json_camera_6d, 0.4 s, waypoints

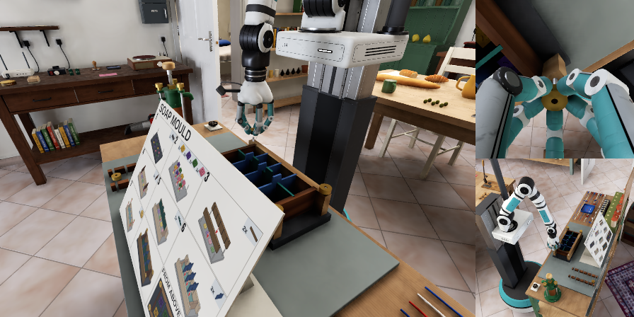R 50 -91 743, 1 85 52, 86 -27 44, 20, tips 0 -18 145, 17 -6 145, 11 15 146, -11 15 146, -18 -6 146. Base. Camera 441, 0 -86 -52
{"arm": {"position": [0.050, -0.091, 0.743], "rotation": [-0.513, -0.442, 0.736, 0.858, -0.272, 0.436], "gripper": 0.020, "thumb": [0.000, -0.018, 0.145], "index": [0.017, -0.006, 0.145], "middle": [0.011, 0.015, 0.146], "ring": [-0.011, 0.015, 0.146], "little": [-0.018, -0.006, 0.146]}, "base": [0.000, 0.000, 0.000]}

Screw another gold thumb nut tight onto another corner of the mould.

{"arm": {"position": [0.049, -0.086, 0.746], "rotation": [-0.511, -0.442, 0.737, 0.859, -0.271, 0.434], "gripper": 0.006, "thumb": [0.000, -0.007, 0.140], "index": [0.002, -0.002, 0.136], "middle": [0.000, 0.001, 0.136], "ring": [-0.001, 0.001, 0.137], "little": [-0.003, 0.001, 0.137]}, "base": [0.000, 0.000, 0.000]}
